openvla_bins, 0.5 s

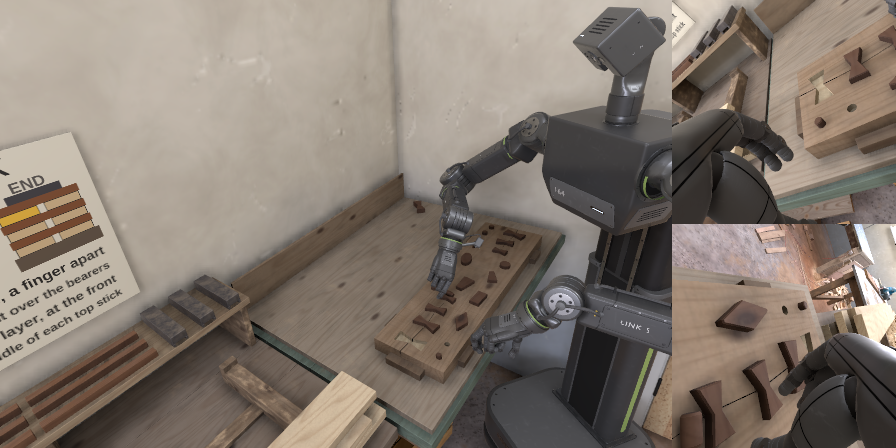R 291 184 1132, -18 80 57, -25 53 -81, 25, tips 13 12 105, 13 64 105, 5 36 62, -9 34 55, -18 33 50. L 341 269 861, 7 87 50, 94 11 -32, 50, tips 13 -8 104, 20 -70 105, 6 -71 106, -8 -34 55, -18 -33 50. Base. Camera 837, -11 -87 -47

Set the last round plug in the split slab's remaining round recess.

138 125 135 118 67 108 60 128 131 128 128 126 128 128 128 128 128 128 128 128 128 128 128 128 128 128 128 128 157 128 128 128 128 128 128 128 128 128 128 128 128 128 128 128 128 128 128
